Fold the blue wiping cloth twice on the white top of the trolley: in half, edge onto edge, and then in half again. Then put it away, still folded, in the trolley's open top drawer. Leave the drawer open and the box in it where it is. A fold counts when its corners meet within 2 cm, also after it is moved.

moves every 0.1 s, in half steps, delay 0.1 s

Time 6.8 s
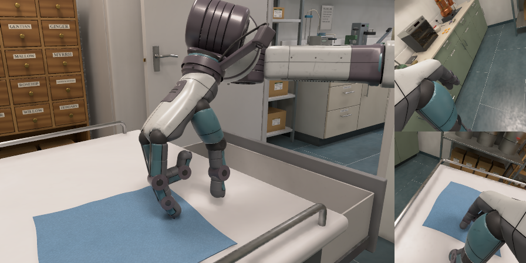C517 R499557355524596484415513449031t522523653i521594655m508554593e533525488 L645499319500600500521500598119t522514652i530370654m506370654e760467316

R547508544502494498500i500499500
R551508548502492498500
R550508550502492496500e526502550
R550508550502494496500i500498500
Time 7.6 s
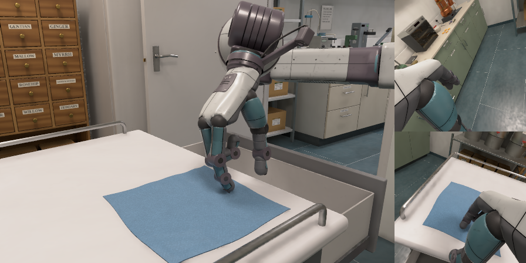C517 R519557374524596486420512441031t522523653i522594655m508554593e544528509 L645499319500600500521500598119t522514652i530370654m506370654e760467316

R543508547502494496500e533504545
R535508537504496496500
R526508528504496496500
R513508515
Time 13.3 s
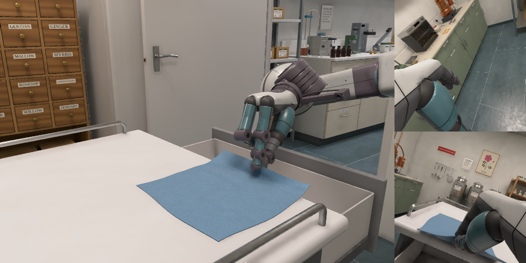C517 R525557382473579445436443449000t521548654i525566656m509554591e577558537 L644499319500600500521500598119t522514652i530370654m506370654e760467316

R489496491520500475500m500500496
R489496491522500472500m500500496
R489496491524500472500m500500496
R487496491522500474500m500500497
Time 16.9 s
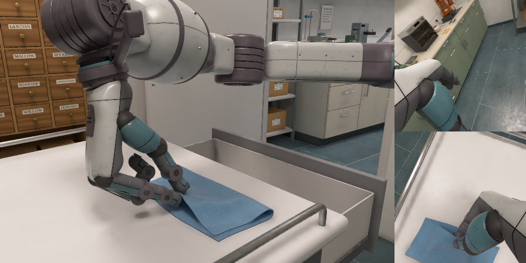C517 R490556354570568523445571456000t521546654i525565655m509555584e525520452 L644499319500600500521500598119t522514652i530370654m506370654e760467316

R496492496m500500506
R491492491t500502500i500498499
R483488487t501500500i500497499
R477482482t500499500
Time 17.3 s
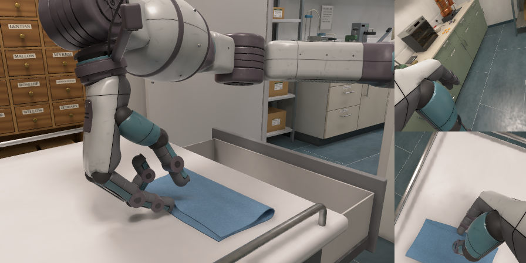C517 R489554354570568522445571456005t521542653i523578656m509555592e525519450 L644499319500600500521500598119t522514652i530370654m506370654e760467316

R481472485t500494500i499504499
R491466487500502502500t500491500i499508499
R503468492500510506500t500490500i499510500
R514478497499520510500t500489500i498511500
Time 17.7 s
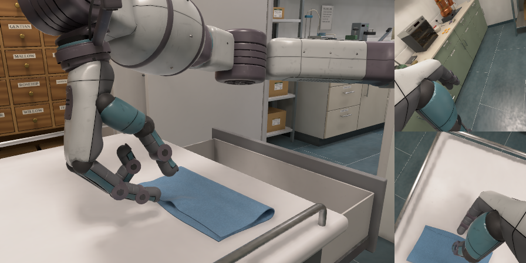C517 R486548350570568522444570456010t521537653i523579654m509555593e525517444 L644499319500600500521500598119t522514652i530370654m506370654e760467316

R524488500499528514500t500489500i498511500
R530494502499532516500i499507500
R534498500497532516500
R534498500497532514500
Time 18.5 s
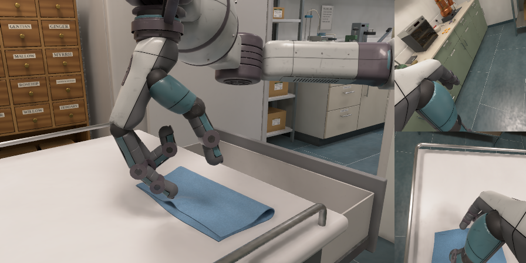C517 R497545349556582492418555486031t521523653i522593655m509555593e526520462 L644499319500600500521500598119t522514652i530370654m506370654e760467316

R534498500497532516500
R534498498499532516500
R536500499499532514500
R536500499499532514500
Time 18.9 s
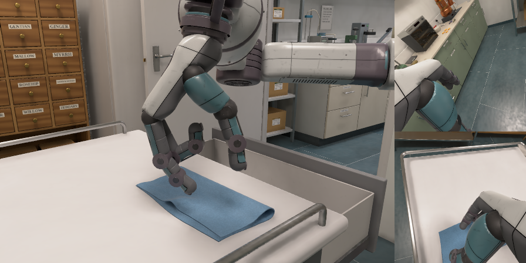C517 R504545348542588478410544506031t521523653i522593655m509555593e527522467 L644499319500600500521500598119t522514652i530370654m506370654e760467316

R536500499499532514500
R536500499499532514500
R534502498499532514500
R530506498499530514500
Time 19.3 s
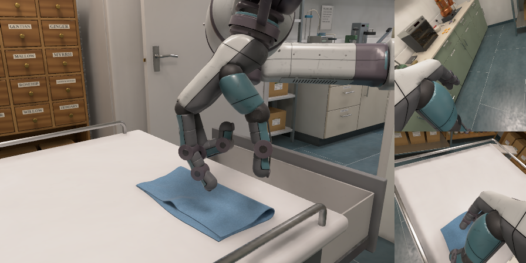C517 R511545348525592468410534528031t521523653i522593655m509555593e527522468 L644499319500600500521500598119t522514652i530370654m506370654e760467316

R524516498499520508500
R516522497502510504500
R506516498
hold
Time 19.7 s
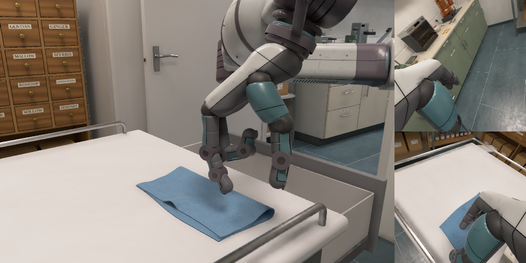C517 R516548347512593465414527542031t521523653i522593655m509555593e527522466 L644499319500600500521500598119t522514652i530370654m506370654e760467316

R500500500
hold
R500502500
R500516500500502500500
R498530500
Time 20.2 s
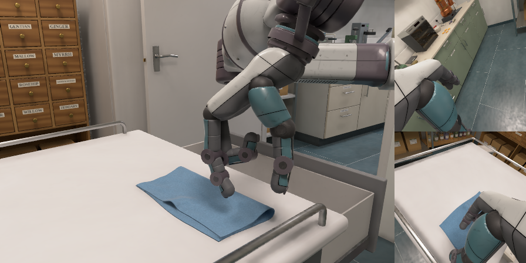C517 R516549347512593465414527542031t521523653i522593655m509555593e527522466 L644499319500600500521500598119t522514652i530370654m506370654e760467316

R498534498
R502530500
R511520513500490500500e506502525
R520508526500476500500e511502547 Le500496502
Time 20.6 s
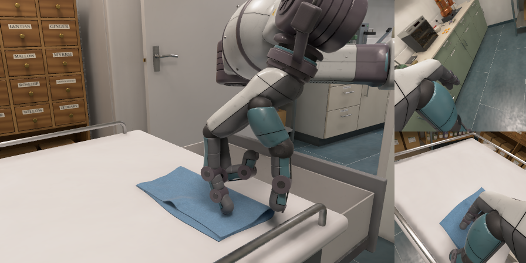C517 R516556347512593465414527543031t521523653i522593655m509555593e527523467 L644499319500600500521500598119t522514652i530370654m506370654e760467316

R527508538500468500500
R529506544500466500500i499503500
R525506546500464498500
R520506550500462498500i499504500
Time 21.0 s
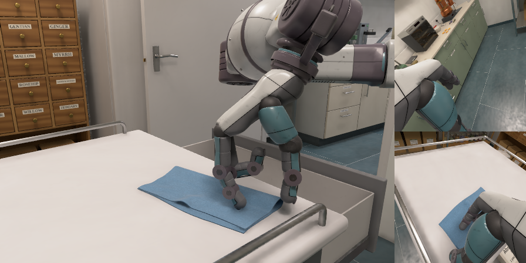C517 R522556354518593468407526524030t521523653i522591654m509555593e529524478 L645498319500600500521500598119t522514652i530370654m506370654e760467316

R516506555500462500500i499505501
R510506557500462500500e535512575
R504506556502462498500i498505501e535512575
R498508558502464498500e537514571
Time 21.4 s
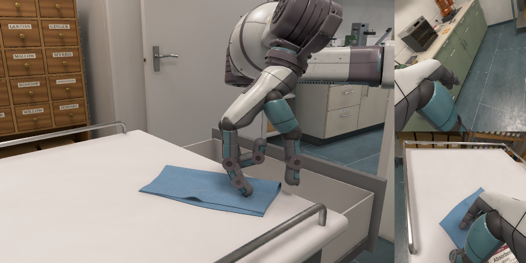C517 R525556365524593474403525497030t521523653i522592655m509555593e535527494 L645499319500600500521500598119t522514652i530370654m506370654e760467316

R492508558500464500500
R486508557500462500500i498505500
R482508559500462500500i499505500
R480510557500464500500
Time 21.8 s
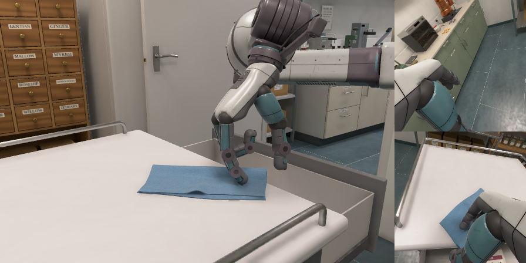C517 R524556378529594482407523471031t521523653i522593655m509555593e543531508 L645499319500600500521500598119t522514652i530370654m506370654e760467316

R476510554500464502500
R472508552500464502500e531512540
R472510552500464500500
R470510552498464500500
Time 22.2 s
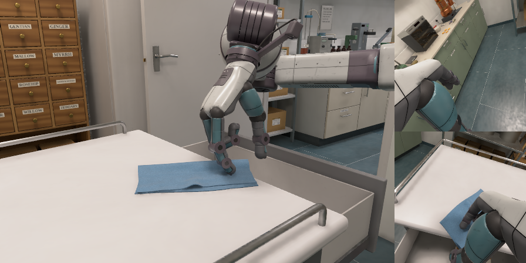C517 R519557390530595489418520446031t521523653i522594654m509555593e551535518 L645499319500600500521500598119t522514652i530370654m506370654e760467316

R468510550498464502500
R468510548500464502500
R469510546500464502500
R467510544498464502500i498503501
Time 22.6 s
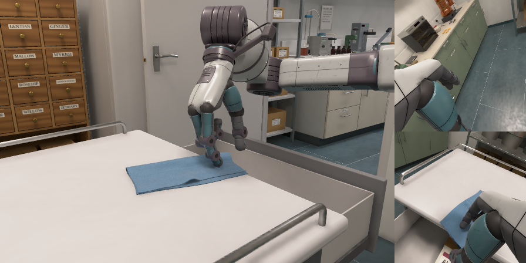C517 R513557400530595495435516426032t521523653i522594654m509555593e556539523 L645499319500600500521500598119t522514652i530370654m506370654e760467316

R469510540498468500500
R473510534500474500500i498502500
R482510521502484500500i499500500
hold
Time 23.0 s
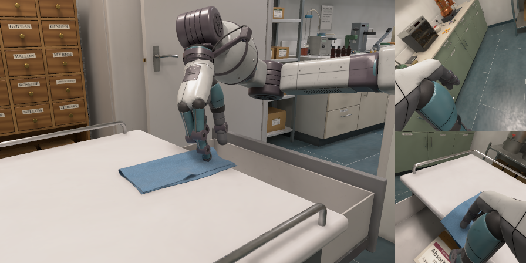C517 R507557408528596499454512412032t521523653i521596655m509555593e557543524 L645499319500600500521500598119t522514652i530370654m506370654e760467316

R498510502
Ri499499500
R500508502
R502494504498504502500e507496509
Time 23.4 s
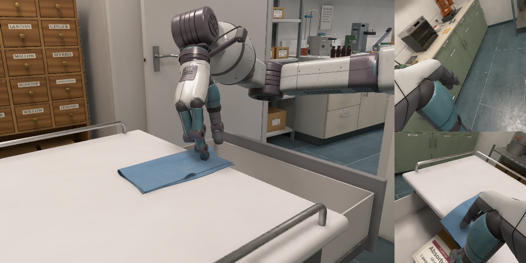C517 R506557409528596499457512411032t521523653i521595655m509555593e557543524 L645499319500600500521500598119t522514652i530370654m506370654e760467316

R504482504491508507500i499499500
R508484503485514513500i500499499
R510498501479516516500
R512508501476518520500i500499500
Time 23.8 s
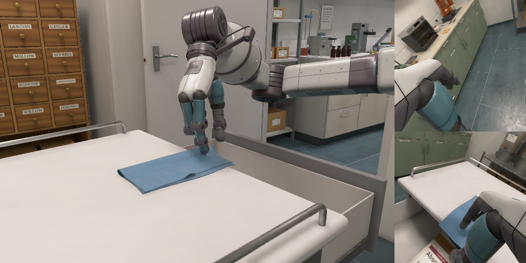C517 R507555409521597489449501414031t521523653i521594655m509555593e561545527 L644499319500600500521500598119t522514652i530370654m506370654e760467316

R510510501476518520500
R510510499474518520500
R510512499474516520500
R508512497474516520500e563556523
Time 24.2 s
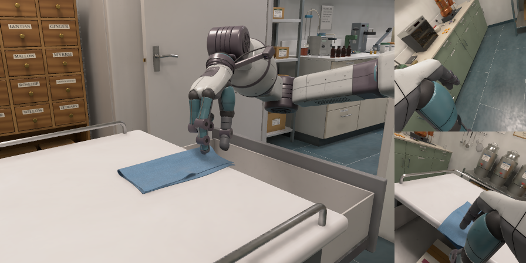C517 R508557408503595470440478423031t521523653i521593655m509555593e573556534 L644499319500600500521500598119t522514652i530370654m506370654e760467316

R508512497474518520500
R508512497474518520500
R508512497474518520500
R506514494476518520500
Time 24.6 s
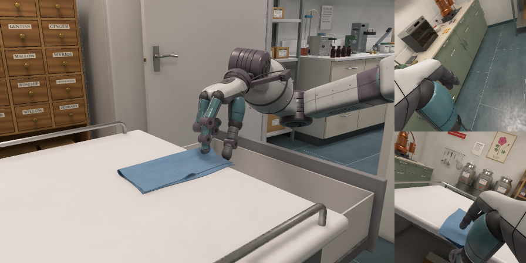C517 R509559407484587453436455438031t521523653i521593655m509555593e587570538 L644499319500600500521500598119t522514652i530370654m506370654e760467316

R505514492477516518500
R491512485485510511500
R479508480
R477494482
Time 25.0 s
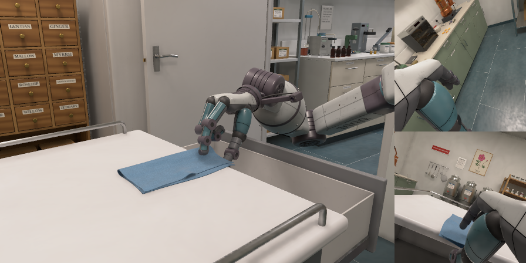C517 R507561404470578445436441451031t521523653i521593655m509555593e597586534 L645499319500600500521500598119t522514652i530370654m506370654e760467316

R485480489502500498500
R494470494502500498500
R498470498502500498500t500501500i500497500
R500480502i500498500
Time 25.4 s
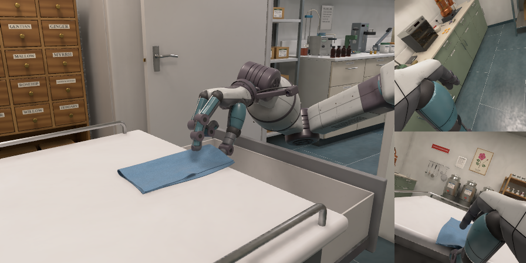C517 R505557402471579445435442451031t521523653i521593655m509555593e591584532 L644499319500600500521500598119t522514652i530370654m506370654e760467316

R502494504t501505499i501494499m500499498
R506502504t500502500i500497500m500499500
R506502502t500504500i501495500m500500501
R506504502
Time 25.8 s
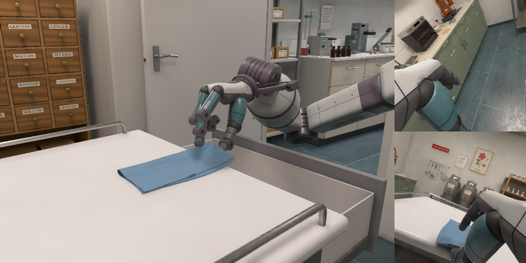C517 R505555402471579446435442450025t521526653i522589655m509554592e590583532 L644499319500600500521500598119t522514652i530370654m506370654e760467316

R504504502t500505500i501495500
R504504504i500495500
R504504504t500504500i500496500
R506504504t500503500i500495500
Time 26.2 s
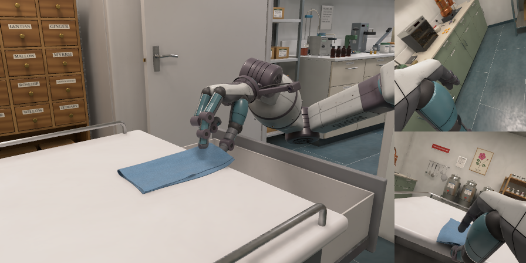C517 R506556403471579446435442451018t522530653i523583655m509554593e592584533 L644499319500600500521500598119t522514652i530370654m506370654e760467316

R506504502t500503500
Rt500504500
Rt500504500
Rt499504500i500498500
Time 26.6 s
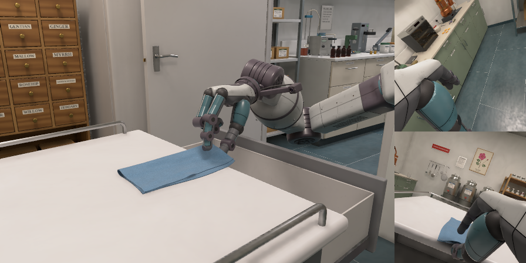C517 R507556404471579446435442451012t522534653i523579655m509554593e593584533 L644499319500600500521500598119t522514652i530370654m506370654e760467316

Rt500504500i501495500
Rt500504500
Rt500504500i501495500
Rt500504500i500495500
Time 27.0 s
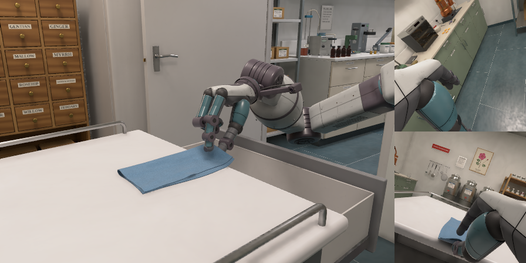C517 R507556404471579446435442451005t522539653i524574655m509554593e593584533 L644499319500600500521500598119t522514652i530370654m506370654e760467316

Rt500504500i500495500
Rt500504500i501495500
Rt500504500i501495500
Rt500504500i501495500
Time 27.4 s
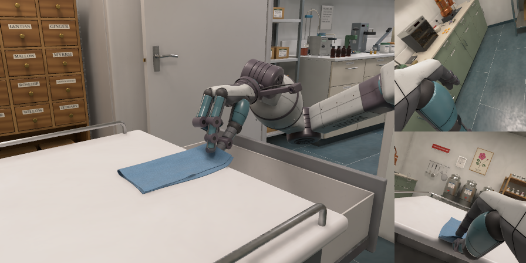C517 R507557404471579446435442450000t522544653i525568655m509554593e593584533 L644499319500600500521500598119t522514652i530370654m506370654e760467316

Rt499504500i500495499
Rt500505500i501494499
Rt500506500
Rt500504499i500496499
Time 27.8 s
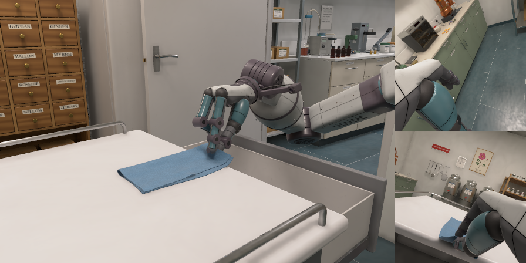C517 R507557404471579446435442450000t521546654i525566656m509554593e593584533 L644499319500600500521500598119t522514652i530370654m506370654e760467316

Rt500510497i501491497m500500497
R498500500502500498500t501511497m500499496
R494496498509500489500i502490497m500499496
R488490493516500477500m500500496
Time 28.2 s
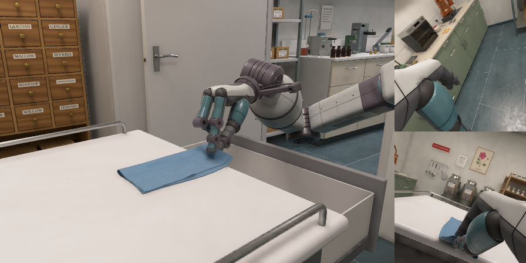C517 R507557404473580447434444450000t521547654i525566656m509554590e592584533 L644499319500600500521500598119t522514652i530370654m506370654e760467316

R487488489520500473500m500500496
R487490489522500472500m500500496
R487490489524500470500m500500496
R485490489524500470500m500500497
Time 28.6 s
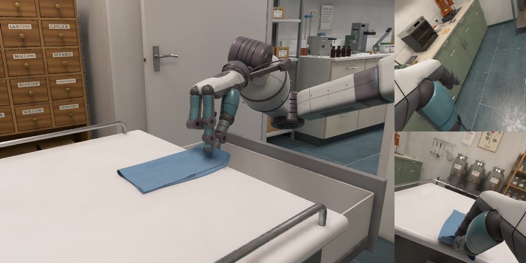C517 R505555402491591460425467443000t521546654i525566655m509554585e578570532 L644499319500600500521500598119t522514652i530370654m506370654e760467316

R485490489524500470500m500501497
R485492489524500472500
R483494487522500472500
R483496487522500472500
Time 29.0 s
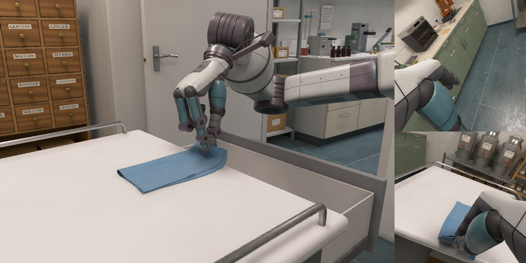C517 R503553400512596476421495439000t521546654i525566655m509555581e562555525 L644499319500600500521500598119t522514652i530370654m506370654e760467316

R479498484524500470500
R475498482524500470500
R473500480524500472500
R473500480522502472500
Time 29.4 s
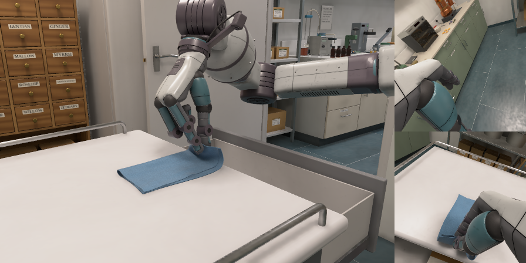C517 R499553398534594493423524441000t521546654i525566655m509555581e549543514 L644499319500600500521500598119t522514652i530370654m506370654e760467316

R473502480522502472500
R472502478524500472500
R462504471522498474500
R452506464522500474500
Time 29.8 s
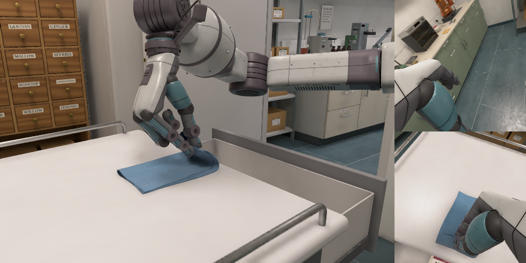C517 R494553394554584508431550447000t521546654i525565655m509555581e539534499 L644499319500600500521500598119t522514652i530370654m506370654e760467316

R452506464520500477500
R462506471515500483500
R479502484509500491500
R492500495
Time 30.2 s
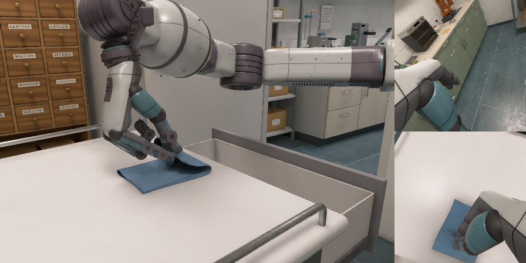C517 R485553387567572518441567455000t521546654i525565655m509555581e530527481 L644499319500600500521500598119t522514652i530370654m506370654e760467316

hold
hold
hold
R487500489500500498500
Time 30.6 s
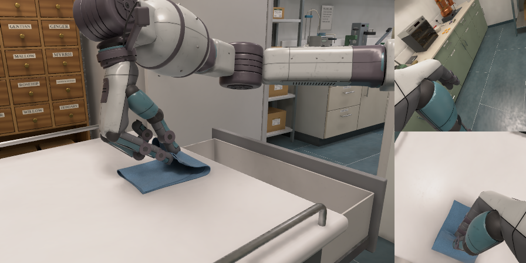C517 R485553387567572519441567455000t521546654i525565655m509555581e530526478 L644499319500600500521500598119t522514652i530370654m506370654e760467316

R473500480502500496500
R460502469504500496500
R453502462504500496500
R454504465504500496500
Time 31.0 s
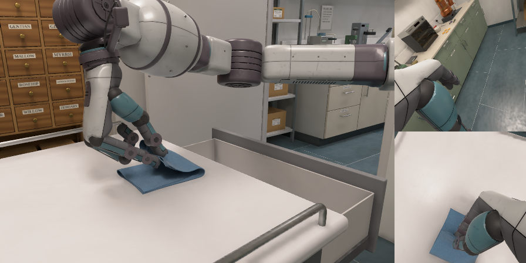C517 R479553382569569520443569456000t521546654i525565655m509555581e528524471 L644499319500600500521500598119t522514652i530370654m506370654e760467316

R460508469
R468510476
R477508482
R489504491
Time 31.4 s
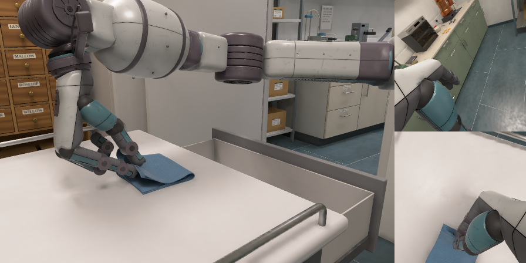C517 R471554376571568521444571458000t521546654i525565655m509555581e525519457 L644499319500600500521500598119t522514652i530370654m506370654e760467316

R496502498
hold
hold
R500498500
Rt500506497i500495498m500500502
